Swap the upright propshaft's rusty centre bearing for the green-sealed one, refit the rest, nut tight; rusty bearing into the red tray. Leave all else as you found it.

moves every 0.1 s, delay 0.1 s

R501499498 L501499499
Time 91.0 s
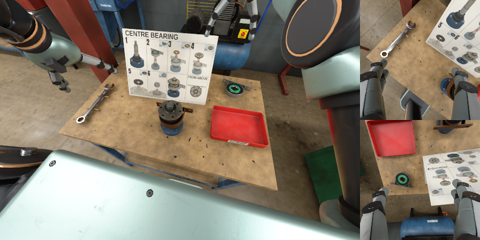C558 R537548367500600500403500523126t500425646i512574647m488574647e547515292 L427561323492590543592490537126t500575645i512426647m488426647e369516250

Re500501501 L501498499
R501497498e500495499 L501495498e500497501
R501492497e500492499 L500492498e499495501
R501488497e500490500 L500488498e500490501
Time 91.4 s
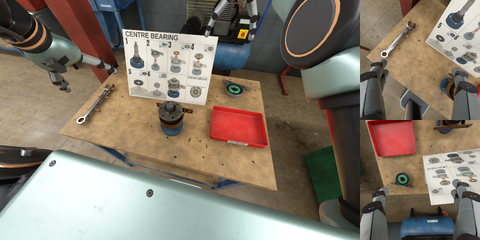C558 R537548367500600500403500523126t500425646i512574647m488574647e547516292 L427561323492590543592490537126t500575645i512426647m488426647e369516250

R501484497e500487501 L501485499e500485501
R501482498e500484501 L501482499e500482501
R501479498e501484502 L501478499e501478500
R501476498e501484503 L501475498e503473497
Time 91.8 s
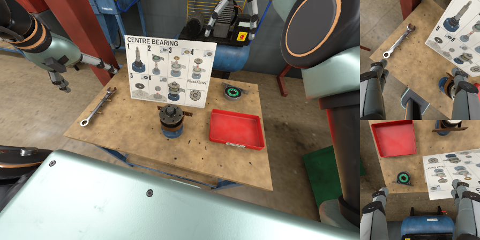C558 R537547367500600500403500523126t500425646i512574647m488574647e547517292 L427561323492590543592490537126t500575645i512426647m488426647e369517250

R501474498e501480501 L501473498e505468494
R501472497e500477500 L501472499e506466493
R501473497e500477500 L501473499e503471496
R501477498e500479500 L501476498e501477500
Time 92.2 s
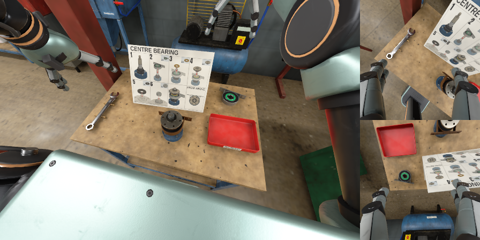C558 R537546366500600500403500523126t500425646i512574647m488574647e547517292 L427560323492590543592490538126t500575645i512426647m488426647e371513247

R501478499e500480501 L500478499e499480502
R501478499e500480501 L500478499e499481503
R501476498e500478500 L501476499e501476499
R501476498e500478500 L501475498e502475499
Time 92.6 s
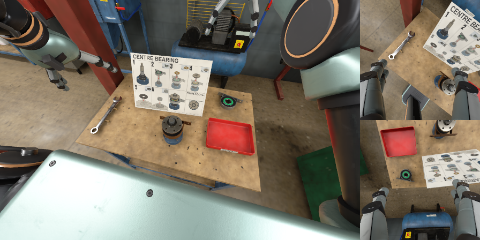C558 R537546367500600500403500523126t500425646i512574647m488574647e547517292 L427560323492590543592490537126t500575645i512426647m488426647e370514247

R501475497e500478500 L501475498e501476500
R501476498e500479500 L501476498e500477500
R501476498e500479500 L501477499e501477500
R501478498e500479501 L500477499e499479502
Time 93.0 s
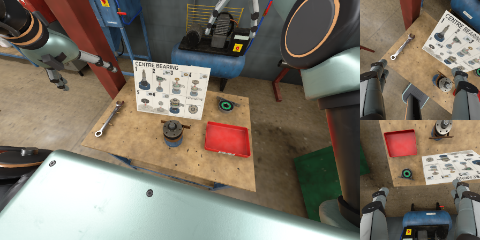C558 R537546367500600500403500523126t500425646i512574647m488574647e547517292 L427560323492590543592490537126t500575645i512426647m488426647e371513247

R501477498e500479501 L500477498e499479502
R501476498e500479501 L501476498e500477500
R501475498e500479500 L501475498e501475499
R501476498e500479500 L501475498e501476499
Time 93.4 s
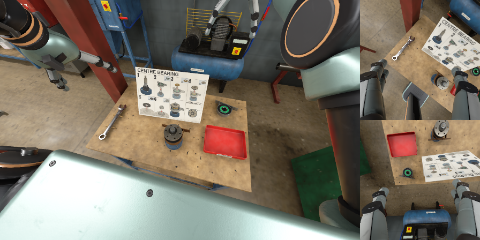C558 R537546366500600500403500523126t500425646i512574647m488574647e547517292 L427560323492590543592490537126t500575645i512426647m488426647e371514247

R501476498e500479500 L501476498e501476500
R501476498e500479500 L501476499e501477500
R501476498e500478500 L500476499e500477501
R501477498e500479501 L500477499e500478502
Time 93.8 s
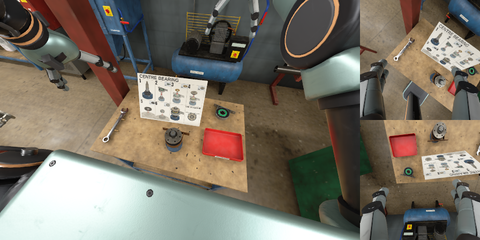C558 R537546367500600501403500523126t500425646i512574647m488574647e547517292 L427560323492590543592490537126t500575645i512426647m488426647e371513247

R501476498e500478500 L501476498e501476500
R501476497e500479500 L501476498e500477500
R501476497e500479500 L501476498e500478501
R501477497e500479501 L501476498e500478501
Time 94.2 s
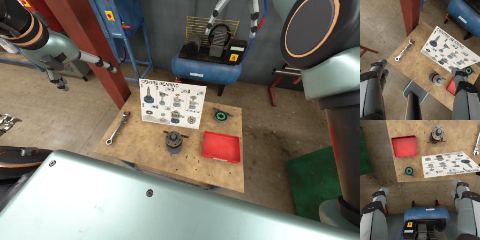C558 R537546366500600500403500523126t500425646i512574647m488574647e547517292 L427560323492590543592490537126t500575645i512426647m488426647e371514247

R501477498e500480501 L501476498e501476500
R501477498e500480501 L501477498e501477500
R501476498e500479500 L501476499e501477500
R501477497e500479501 L501477498e500479502
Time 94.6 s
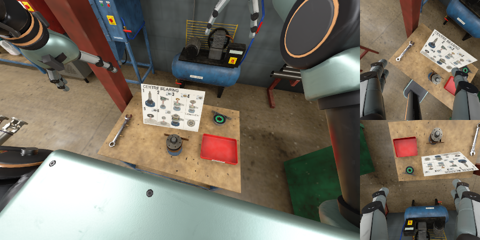C558 R537546367500600500403500523126t500425646i512574647m488574647e547517292 L427560323492590543592490537126t500575645i512426647m488426647e371514247

R501478497e500479501 L500478498e499481503
R501480497e500481502 L501480498e497485506
R501483498e500478500 L501483498e495490509
R501488498e500483499 L500487499e497492506
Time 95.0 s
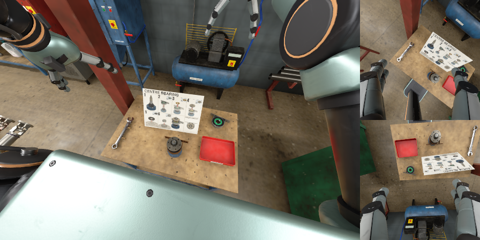C558 R537547367500600500403500523126t500425646i512574647m488574647e547517292 L427561323492590543592490537126t500575645i512426647m488426647e370515248

R501491497e500491500 L500490499e500492502
R502493497e500497501 L500493498e501494499
hold
hold
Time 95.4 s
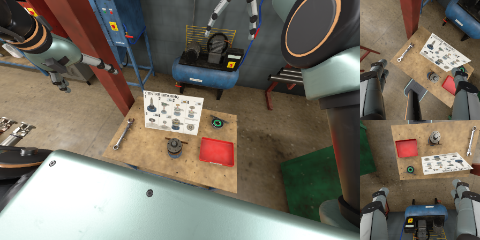C558 R537548367500600500403500523126t500425646i512574647m488574647e547515292 L427561323492590543592490537126t500575645i512426647m488426647e369516250

hold
hold
B499501499
B495503493
B489507483
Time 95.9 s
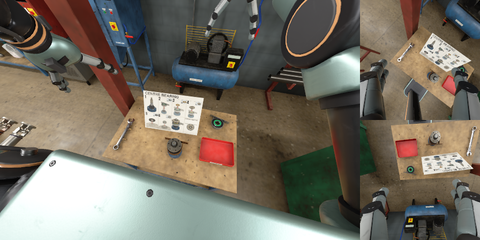C558 R537548367500600500403500523126t500425646i512574647m488574647e547515292 L427561323492590543592490537126t500575645i512426647m488426647e369516250

B481512472
B474517462
R498497491 B468522454
B463526446
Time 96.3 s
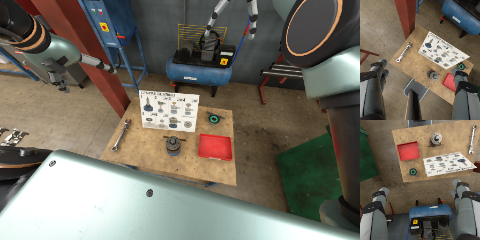C558 R537548366500600499403500523126t500425646i512574647m488574647e545515290 L427561322492590542592491538126t500575645i512426647m488426647e367517248

L498500498 B458530436
B455532431
B452535426
B450536424
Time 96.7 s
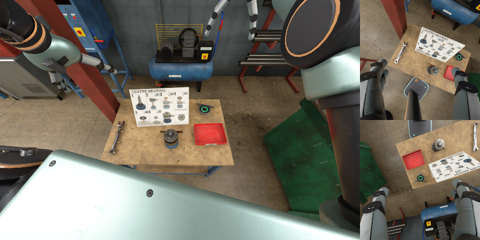C558 R537547367500600500403500523126t500425646i512574647m488574647e546516292 L427561323492590543592490537126t500575645i512426647m488426647e368517250

B448538421
B447539419
B448538421
B449536423
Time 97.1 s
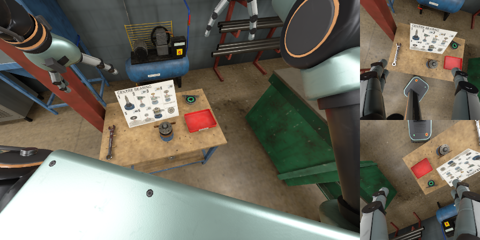C558 R537548367500600500403500523126t500425646i512574647m488574647e546516292 L427561323492590543592490537126t500575645i512426647m488426647e368517250

B453534428
B457531433
B460528439
B466524449
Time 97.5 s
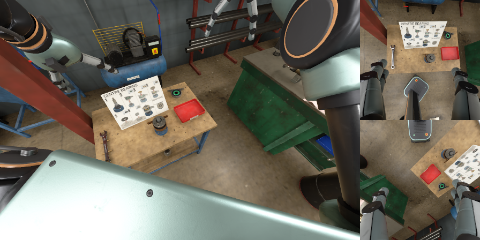C558 R537547367500600500403500523126t500425646i512574647m488574647e547516293 L427561323492590543592490537126t500575645i512426647m488426647e369516251

B471521456
B477515466
B483510476
B491505487
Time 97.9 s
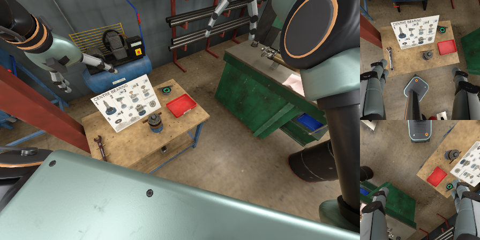C558 R538548367500600500403500523126t500425646i512574647m488574647e548516293 L427562323492590543592490537126t500575645i512426647m488426647e369516251

hold
hold
hold
hold
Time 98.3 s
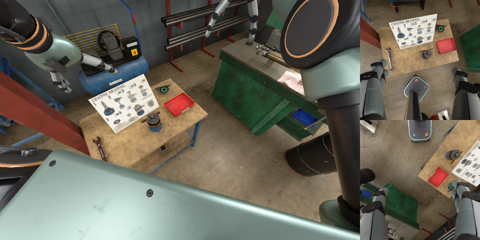C558 R538548367500600500403500523126t500425646i512574647m488574647e547516293 L427561323492590543592490537126t500575645i512426647m488426647e369516250

hold
L499498495
hold
hold
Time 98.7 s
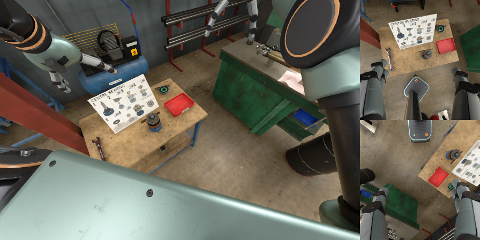C558 R537547366500600500403500523126t500425646i512574647m488574647e547516292 L427561323492590543592490537126t500575645i512426647m488426647e368517250

R503501498
hold
hold
L503500498500500499500
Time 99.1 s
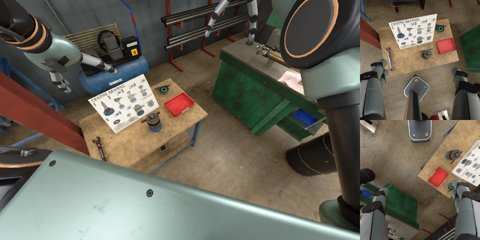C558 R537548367500600500403500523126t500425646i512574647m488574647e547516292 L427561323492590543592490537126t500575645i512426647m488426647e369516250

R500498496 L506503498499499496500
L509506498497498493500
L514509499495498490500
L519511500493497488500
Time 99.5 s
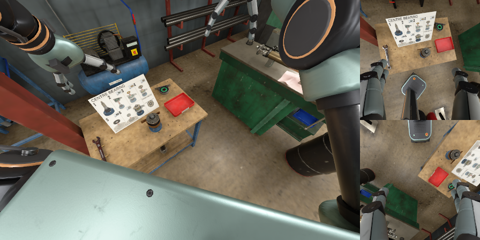C558 R537547367500600500403500523126t500425646i512574647m488574647e547516293 L429563323497591541591486539126t500575645i512426647m488426647e368518252

L523513500492496485500
L526514499490494482500
L529515498488493480500
R500499496 L532515498485491477500
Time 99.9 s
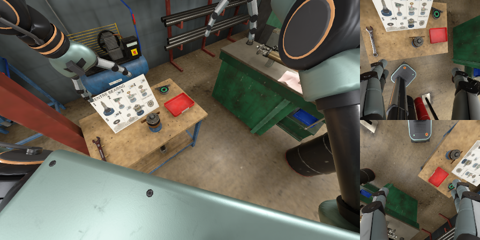C558 R537547367500600500403500523126t500425646i512574647m488574647e547517292 L439569323515594530584472547126t500575645i512426647m488426647e367522258

L534514498483488475500
L535513498480486474500
L536512499477483473500
L535510501474481472500
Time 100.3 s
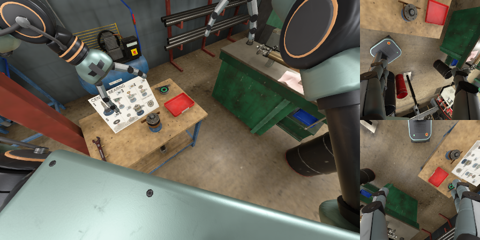C558 R537547367500600500403500523126t500425646i512574647m488574647e547516292 L454575323546588512561460568126t500575645i512426647m488426647e366531266

L532508505471479472500e498536514
L529508509467476471500e499536510
L524509513464473472500
L517511518462472473500
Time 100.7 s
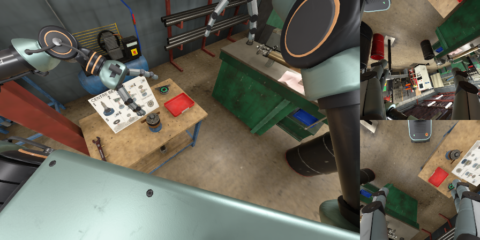C558 R537547366500600500403500523126t500425646i512574647m488574647e547516292 L468579326578563498519479596126t500575645i512426647m488426647e365546272

L509516524458470473500
L500523528456469474500
L492530533452465473500
L484534538451462472500
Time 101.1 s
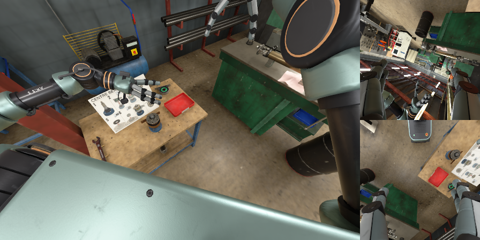C558 R537547366500600500403500523126t500425646i512574647m488574647e547516292 L473586337596527510479540589126t500575645i512426647m488426647e365565270

L479530538458463474500
L477522536465465477500
L475516534470468479500
L474513530474470481500
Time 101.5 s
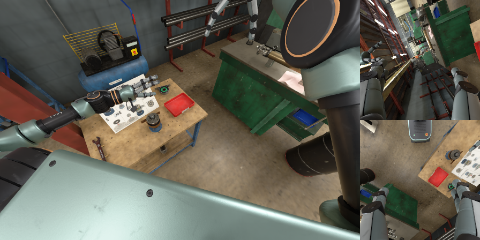C558 R537547366500600500403500523126t500425646i512574647m488574647e547516292 L464599355585508551475592528126t500575645i512426647m488426647e368581262

L473513526476471481500
L472515521478472482500
L469519516478472482500
L469522509479473482500
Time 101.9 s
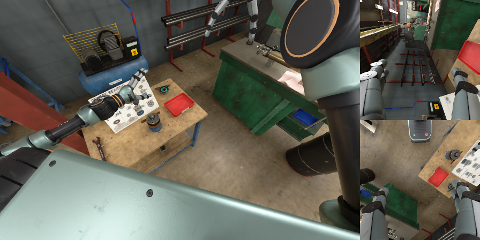C558 R537547367500600500403500523126t500425646i512574647m488574647e547516292 L451606369559511580502599485126t500575645i512426647m488426647e371589257

L468526504479473481500
L470528499480474482500
L473529494481475484500
L475530489481476485500
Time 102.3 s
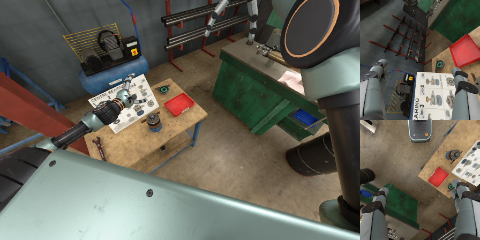C558 R537547366500600500403500523126t500425646i512574647m488574647e547516292 L437618372529526592539585464126t500575645i512426647m488426647e374595253

L478530486482478486500
L480529483483479487500
L483527481485480489500
L486525480486481490500
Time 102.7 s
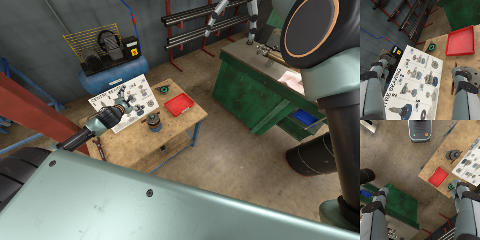C558 R537547367500600500403500523126t500425646i512574647m488574647e547516292 L426633366506546588568563462126t500575645i512426647m488426647e377599250

L489522480487483491500
L491520480488485492500
L492517480490487493500
L494514482491488495500
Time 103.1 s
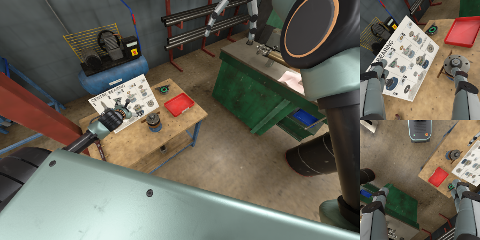C558 R537547367500600500403500523126t500425646i512574647m488574647e547516292 L420644358493563577585545472126t500575645i512426647m488426647e380604247

L496512484492490496500
L497509486494492497500
L498506489495494498500
L499504492497496498500
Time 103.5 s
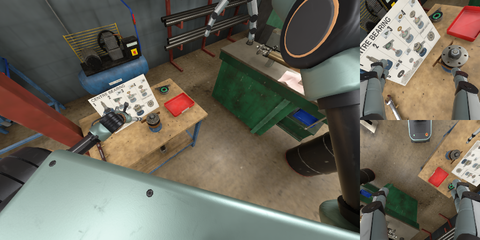C558 R537547367500600500403500523126t500425646i512574647m488574647e547516292 L418650351486572568591536481126t500575645i512426647m488426647e382606245

L500501495498498499500
hold
L501499499500500500500
L500499499
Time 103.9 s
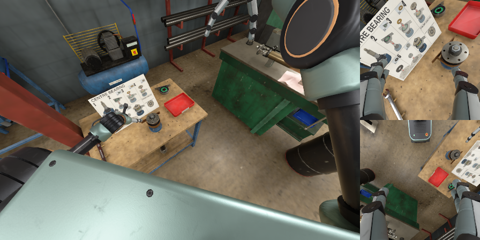C558 R537547367500600500403500523126t500425646i512574647m488574647e547516292 L418651349485575565593533483126t500575645i512426647m488426647e382606245

hold
L500499498t500495500i500505500m500505500
L499501495499502502500t500488500i500512500m500512500
L497504491498505504500t500488500i500512500m500512500
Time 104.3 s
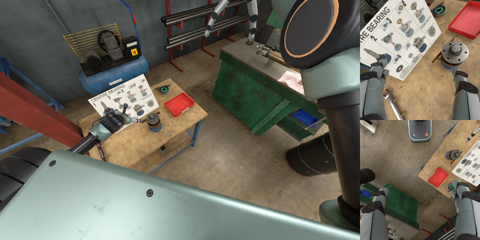C558 R537547367500600500403500523126t500425646i512574647m488574647e547516292 L417652349485575565593533483126t500574646i512427647m488427647e382606245

L493509486495508506500t500490500i500511500m500511500
L490513480493512508500t500493500i500511500m500511500
L487516475492515510500t500495500i500511500m500511500
L486519473491517511500t500495500i500511500m500511500
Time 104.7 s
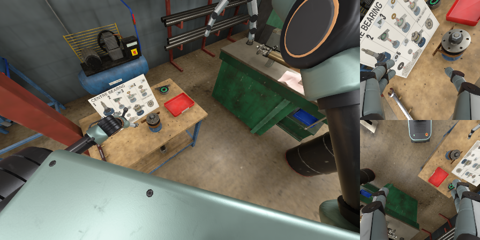C558 R537547367500600500403500523126t500425646i512574647m488574647e547516292 L415656344486578561587539470101t500560646i512442647m488442647e376599244

L486520472490518510500t500494500i500511500m500511500
L485520471490519510500t500492500i500511500m500511500
L485520472490519510500t500492500i500511500m500511500
L486520472490519510500t500491500i500510500m500510500
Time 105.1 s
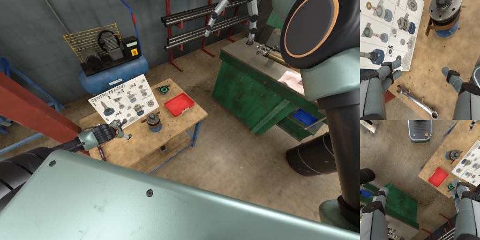C558 R537547367500600500403500523126t500425646i512574647m488574647e547516292 L409665332489584553568545443080t500553646i512456647m488456647e367582247

L486519472491520509500t500491500i500505500m500505500
L485520472491520509500t500491500i500504500m500504500
L485520472491520508500t500491500
L485520471491520507500t500498499i500504499m500504499
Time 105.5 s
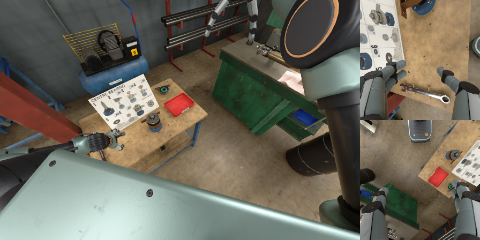C558 R537547367500600500403500523126t500425646i512574647m488574647e547516292 L402674320491589544541544420061t500542646i512464647m488464647e363572250

L485519471491521507500t500488498i500512498m500512498
L484520472491521507500t500496499i500503499m500503499
L483519476492521506500t500487498i500507499m500507499
L481518480492521505500t500502501i500494501m500494501
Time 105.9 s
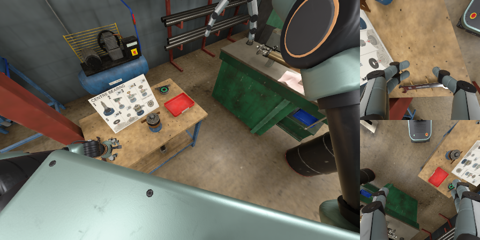C558 R537547367500600500403500523126t500425646i512574647m488574647e547516292 L396684308494594534510535407044t500533645i512472646m488472646e363569249

L478515489492521505500
L474514497492522505500
L471511504492521504500
L472509508493519503500
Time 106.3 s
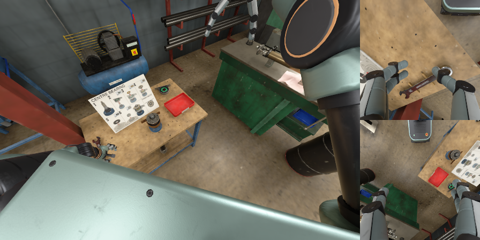C558 R537547367500600500403500523126t500425646i512574647m488574647e547516292 L386692303497597524477523405050t500534646i512467647m488467647e363572247

L472508509494519502500
L472508509494520502500
L471509510494520502500
L471509511494521501500
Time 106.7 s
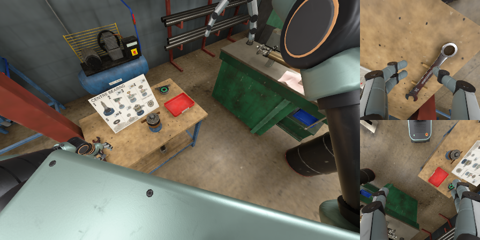C558 R537547367500600500403500523126t500425646i512574647m488574647e547516292 L373696306499599515451513414051t500534646i512466647m488466647e365578246

L470510511494521500500
L472509510494520500500
L477507508495517501500
L485504505497512501500
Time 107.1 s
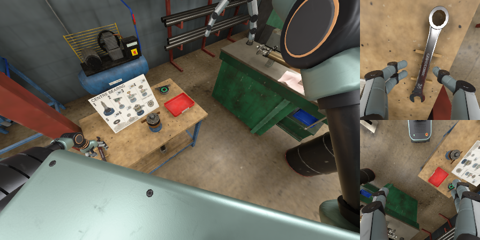C558 R537547367500600500403500523126t500425646i512574647m488574647e547516292 L361701311503600506428506431051t500535646i512466647m488466647e371591248

L491502502498507501500
hold
L499499498500501500500
hold
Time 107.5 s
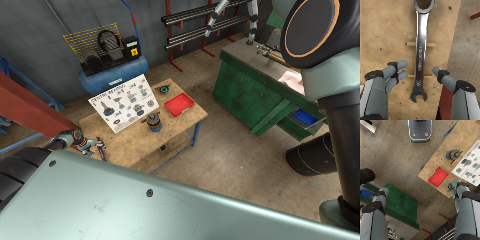C558 R537547367500600500403500523126t500425646i512574647m488574647e547516292 L356702313503600502420503440051t500535646i512466647m488466647e374595251

hold
L501499500
L502501500
L502504499
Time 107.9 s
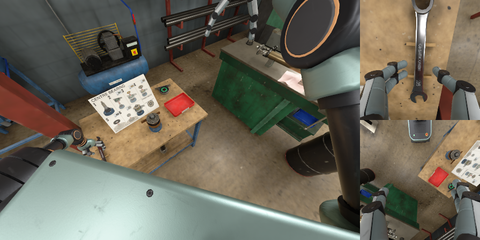C558 R537547367500600500403500523126t500425646i512574647m488574647e547516292 L356703313503600502420504440051t500535646i512466647m488466647e374596251

L501504499
L500504499
L501504499
L501504499501499501500
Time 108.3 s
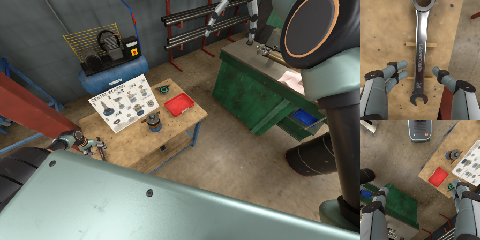C558 R537547367500600500403500523126t500425646i512574647m488574647e547516292 L356705313503600502420504440051t500535646i512466647m488466647e376598252

L500504499
L501504499
L501505499
L501505499
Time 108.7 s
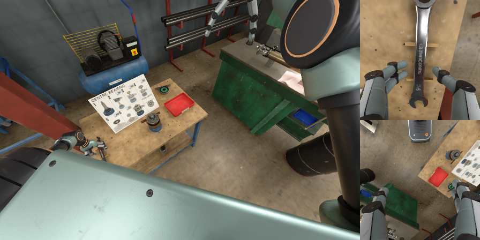C558 R537547367500600500403500523126t500425646i512574647m488574647e547516292 L356707313502600503420503440051t500535646i512466647m488466647e378600252

L501504499
L501504499
L501504499
L500504499
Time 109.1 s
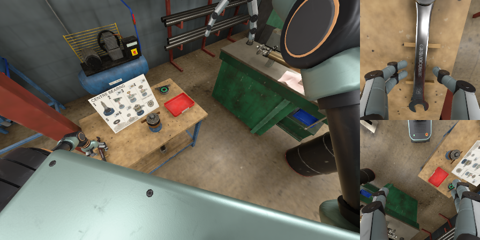C558 R537547367500600500403500523126t500425646i512574647m488574647e547516292 L356710313502600503420503440051t500535646i512466647m488466647e380603253

L500504499
L501505499
L501498499
Lt500501500
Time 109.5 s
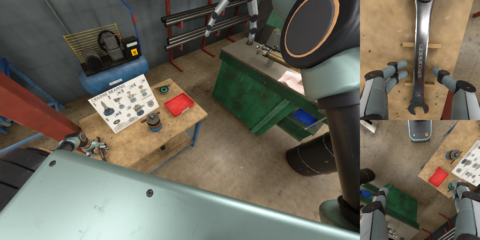C558 R537547367500600500403500523126t500425646i512574647m488574647e546516292 L355712314502600502420503440051t500534645i512466647m488466647e381604255

L500499499
hold
hold
hold
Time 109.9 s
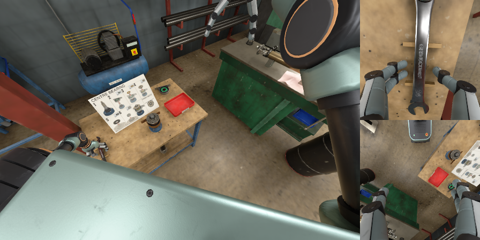C558 R537547367500600500403500523126t500425646i512574647m488574647e547516292 L356711313502600502420503440051t500535645i512466647m488466647e381604254

L502496498500499499500t500493500i500508500m500508500
L502495498t500488500i500512500m500512500
Lt500488500i500512500m500512500
Lt500488500i500512500m500512500
